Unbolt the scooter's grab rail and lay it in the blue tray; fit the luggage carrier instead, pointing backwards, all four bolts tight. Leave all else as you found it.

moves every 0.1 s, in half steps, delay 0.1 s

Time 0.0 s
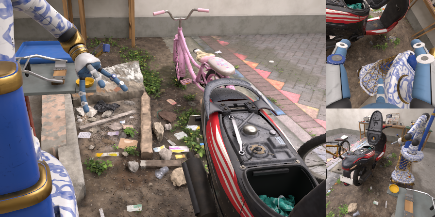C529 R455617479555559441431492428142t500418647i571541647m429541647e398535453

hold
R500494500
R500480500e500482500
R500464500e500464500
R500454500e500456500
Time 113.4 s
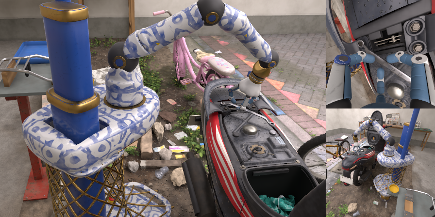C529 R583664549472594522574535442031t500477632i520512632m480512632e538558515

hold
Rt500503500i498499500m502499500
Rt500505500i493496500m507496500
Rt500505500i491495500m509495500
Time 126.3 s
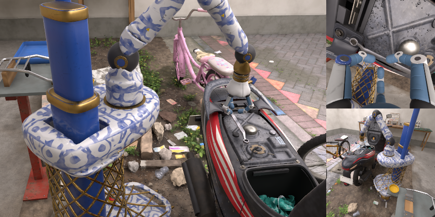C529 R575658528499600507518507402028t500478633i519511632m481511633e520537520

R506490421500494500500
R507498404500492500500
R506506400500492500500
R504510401500492500500
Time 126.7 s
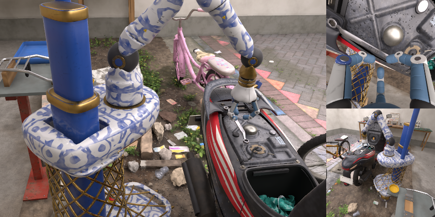C529 R576658509498600507523508403028t500478633i519511632m481511633e520538510

R503516418
R499526435500498500500
R498534446499498498500
R493538456
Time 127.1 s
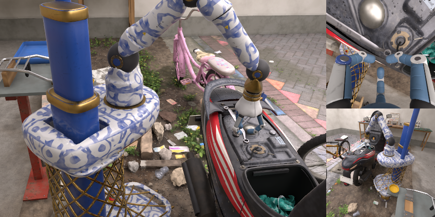C529 R576663493498600507526508404028t500478633i519511632m481511633e522543502

R494538466
R496536474e512522477
R500530484e510520481
R502522493
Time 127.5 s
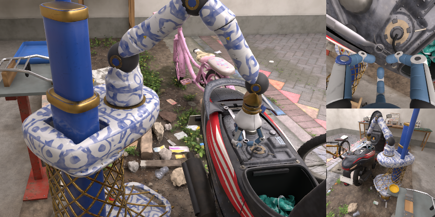C529 R575671487498600507526507404028t500478633i519511632m481511633e525547497

R502514499
R503508500
hold
hold
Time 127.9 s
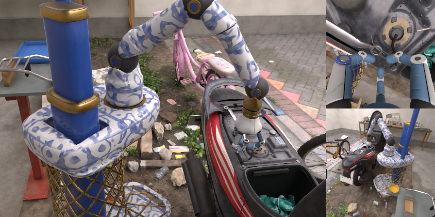C529 R576673487499600507526507404028t500478633i519511632m481511633e526549497

R501500502
R507500502
R514500501
R516500500
R514500501
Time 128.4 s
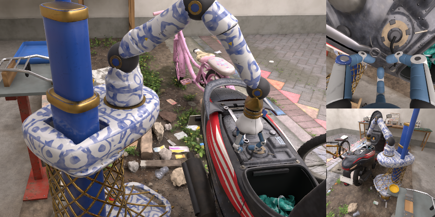C529 R578673487499600507526507404028t500478633i519511632m481511633e527550497

R515498503
R517496504
R518494503t500499500
R520492504500498500500
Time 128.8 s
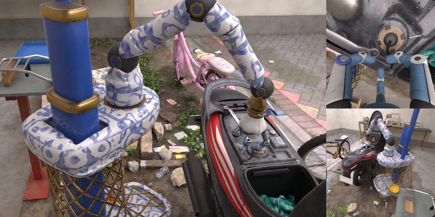C529 R581672488499600507526507404028t500479632i519511632m481511633e528551498

R520490504500496500500
R522490504500496500500
R521492506500494500500
R521494506500494500500
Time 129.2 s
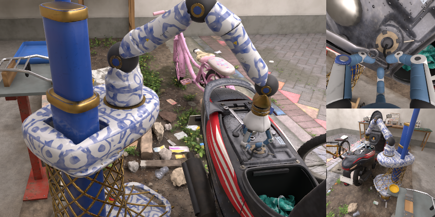C529 R584670488498600507529508405028t500478632i519511632m481511633e529552498

R522496507499496498500t500499501
R523498509499498498500
R525498507499498498500
R525498507
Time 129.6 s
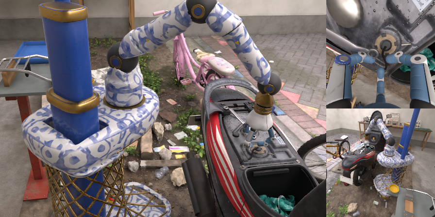C529 R585669488498600507535507406029t500478632i519511632m481511633e529552498

R523498509500502500500
hold
hold
hold
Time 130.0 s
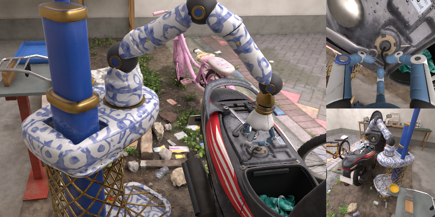C529 R586669488497600507536508407029t500477633i519511632m481511633e530553498

Rt500501500
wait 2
R526500509499504498500
R530500511499502498500
R532498512497502500500
R535498512498502501500
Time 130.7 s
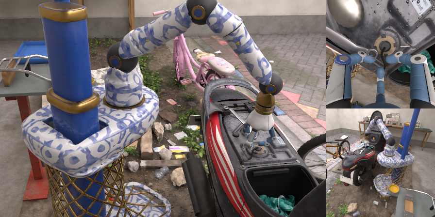C529 R586669488497600507538507408029t500477633i519511632m481511633e530553498

R536500514500502500500t500502500
R537500515
R538498517499504498500
R541498517t500503499
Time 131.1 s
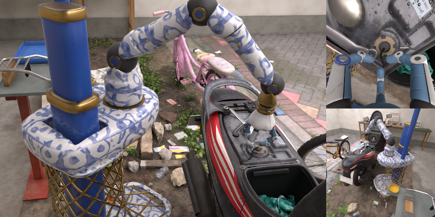C529 R587669488496600507542508410029t500476633i519511632m481511633e531554498

R543500519499506498500
R545500519499506498500t500504499
R547498520499504498500
R548498522499504498500
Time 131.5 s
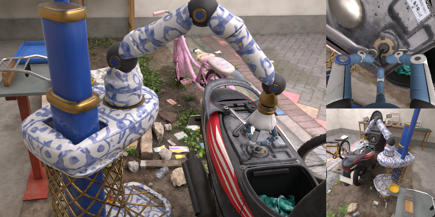C529 R588669488496600507544508411029t500476633i519511632m481511633e531555498

R548500522499504498500t500505498
R549500523499504498500
R551500525499504498500
R552498526499502498500
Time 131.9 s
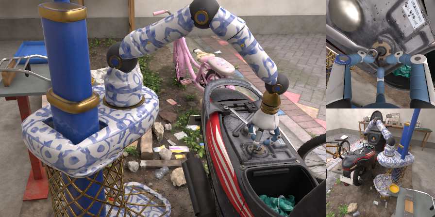C529 R591669490497600507548508413029t500477633i519511632m481511633e533557498

R553498528497500500500t500505498
R555500529497498500500
R557500532500496500500
R554500532500496500500
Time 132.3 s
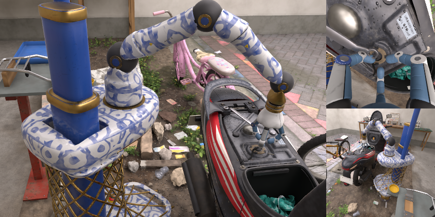C529 R598669493496600506555507417028t500479632i519511632m481511633e536561500

R554498532499496498500t500503499
R550498533499494498500
R547500533500492500500
R543500531500492500500
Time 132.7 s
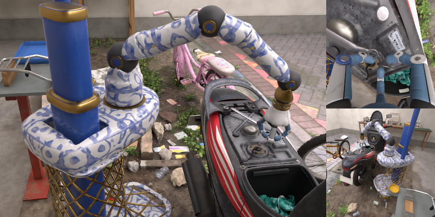C529 R604669496496600506562507422028t500479632i519511632m481511633e539565502

R540498531499492498500t500502499
R537500531499492498500
R532500528500494500500
R527500525500496500500
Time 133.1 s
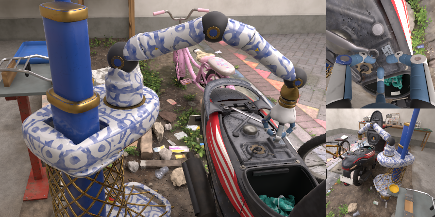C529 R611669501496600506569507428027t500479632i519511632m481511633e542570505

R521498521498496501500t500501499
R517500517498496501500
R513500512500496500500t500499500
R511498509
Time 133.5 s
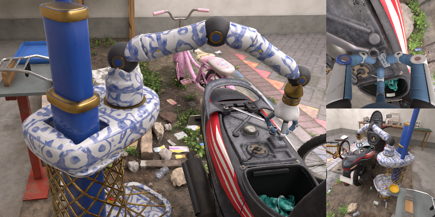C529 R614669504495600505572507430027t500480632i519511632m481511633e544573507

R507500508500498500500
hold
R500500500
hold
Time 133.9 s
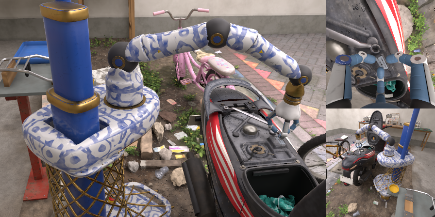C529 R615669506495600505573507432028t500479632i519511632m481511633e545574507

Rt500499500
hold
R497500497500502500500
R495500494500504500500
R491498492500506500500
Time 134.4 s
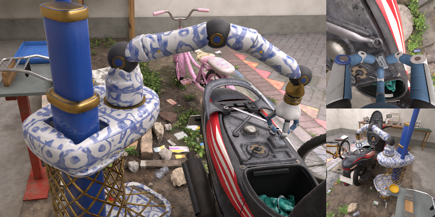C529 R615669505495600505572507431028t500478632i519511632m481511633e544574507

R488498489500506500500
R489494491500506500500
R496488495
R500480500
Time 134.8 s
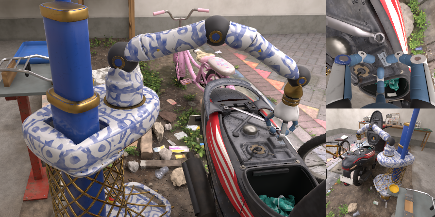C529 R613668503495600505569507428028t500478632i519511632m481511633e543571506

R500474500
R495474504t500499500i501501500m499501500e489480496
R491480511e489478499
R481484521e487470506
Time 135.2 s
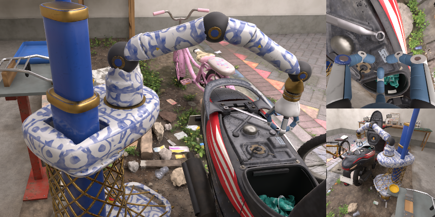C529 R612663504495600505569507428029t500477632i519511632m480511633e541567506

R473478536e482460513
R463474548
R455472558503498503500
R452474563507494508500
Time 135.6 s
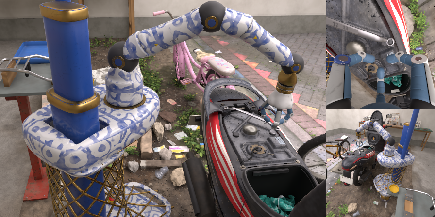C529 R606659512495600505569507428031t500477632i520512632m480512633e536557510

R451482566509492511500
R451490569513490515500
R451496569516488518500
R454500563517486520500
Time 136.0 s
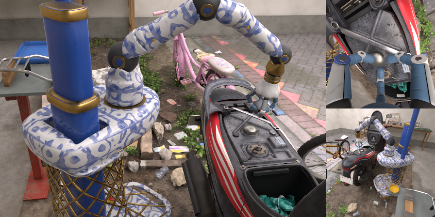C529 R593656529485598514573520435031t500477632i520512632m480512633e534553512

R459502557516486518500
R469502543513490515500
R478500530509494511500e505508493
R489500518
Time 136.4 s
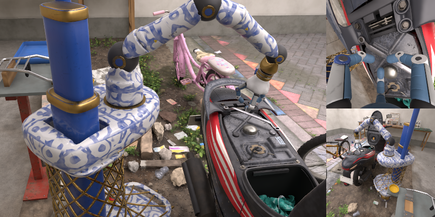C529 R586656538474594520575533443031t500477632i520512632m480512633e535554513

R495500507
R498500501501500502500
R500498500
hold
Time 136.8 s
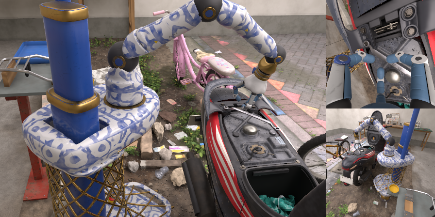C529 R585656540472594521575535443031t500477632i520512632m480512633e535555512

hold
R500500500
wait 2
R499506498
R499514498500498500500
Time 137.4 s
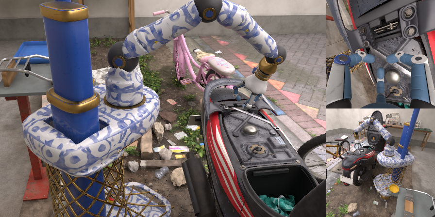C529 R585656540472594521575535444031t500477632i520512632m480512633e536555512

R499522498
R499526498
R499526498
R499524498
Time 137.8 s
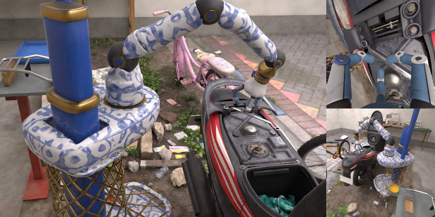C529 R585661539472594521575535444031t500477632i520512632m480512633e537557512

R499516498
R502510499
R502506499
R500502500
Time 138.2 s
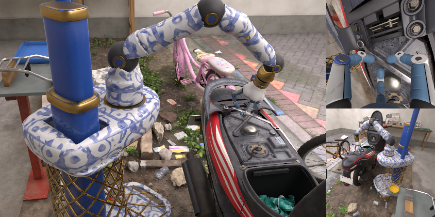C529 R585664539472594521575535444031t500477632i520512632m480512633e538559512

hold
Rt500503500i498499500m502498500
Rt500505500i493496500m507496500
Ri496497500m504497500
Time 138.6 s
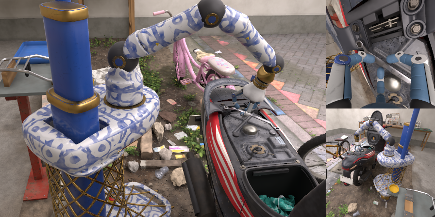C529 R585664539472594521575535444026t500479632i518511632m482510633e538559512

Rt500504500i496497500m504497500
Rt500503501i496497500m504498500
Rt500503500m504498500
Rt500504500
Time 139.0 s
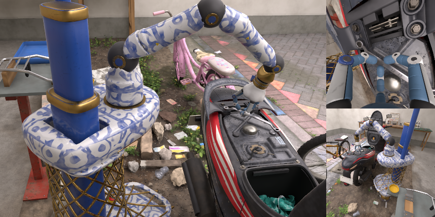C529 R585664539472594521575535444016t500484633i513507633m486508633e538559512

Rt500500499i498499498m503499498
Rt500501498i495498496m505498496
hold
Rt500503499i494498497m506497497
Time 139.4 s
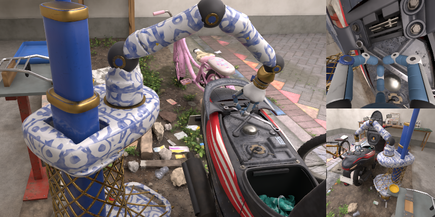C529 R585664539472594521575535444013t500486631i513506632m487507632e538559512

Rt500502500
hold
hold
hold
R498502501
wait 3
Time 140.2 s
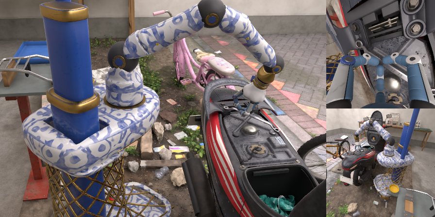C529 R585664539472594521575535444011t500487631i513506632m488506632e538559512

R502494499497500497500
R503486497496500495500
R505486496495500494500
R503490497495500494500
R498494501
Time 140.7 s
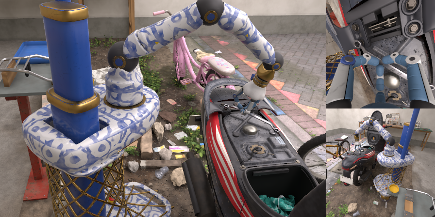C529 R586663538475595518576531443011t500488630i513506633m487506633e537556513

R497494503499500498500
R498494501
R502494499499500498500
R500492500
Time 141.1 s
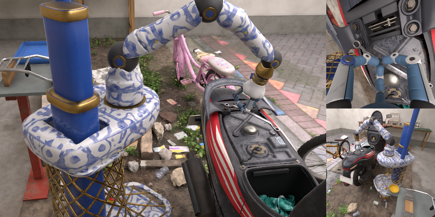C529 R585661539476596517577529443011t500488630i513506633m487506633e536555514

R498490501499500498500
R497488503498500494500
R498484501496500493500
R498482501493498492500
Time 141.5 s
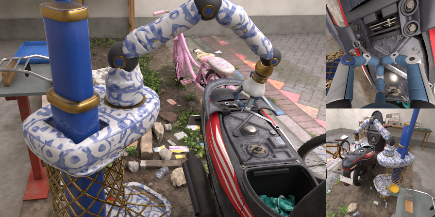C529 R585659539479596516577526442011t500488630i513506633m487506633e534552515

R497484503492498491500
R497484503493500492500
R500486500
R500492500499500498500
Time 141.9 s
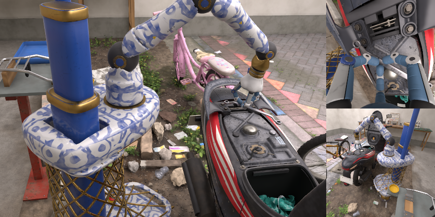C529 R585656539484598512579520442011t500488630i513506633m487506633e531548517

R500496500
hold
hold
R497500497500504500500
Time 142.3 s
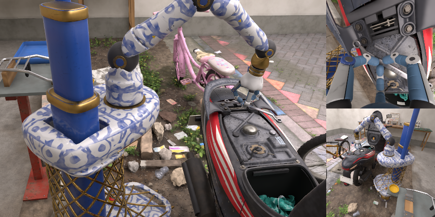C529 R585655539484598511579519442011t500488630i513506633m487506633e530547517

R496498495500510500500
R494498490500518500500
R490498485499524498500
R486500483499530498500
